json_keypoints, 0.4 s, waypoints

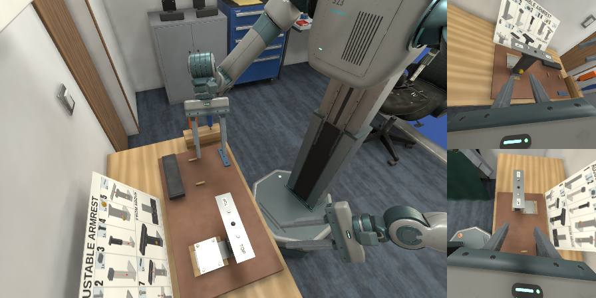R 564 -55 302, 24 49 -84, 91 -41 2, 70. L 513 254 213, 57 -58 -58, -22 -79 57, 43. Base. Camera 782 343 809, -37 -56 -74, -83 56 -1
{"right": {"points": [535.3, -113.8, 402.5, 522.6, -36.8, 300.9, 604.5, -73.3, 302.6]}, "left": {"points": [444.4, 323.0, 283.1, 506.4, 228.6, 231.6, 520.0, 278.6, 195.3]}, "base": [0.0, 0.0, 0.000]}

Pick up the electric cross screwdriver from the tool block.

{"right": {"points": [499.7, -259.5, 417.0, 473.7, -206.6, 303.2, 557.6, -238.0, 304.8]}, "left": {"points": [444.3, 322.9, 283.2, 506.3, 228.5, 231.6, 519.9, 278.6, 195.3]}}
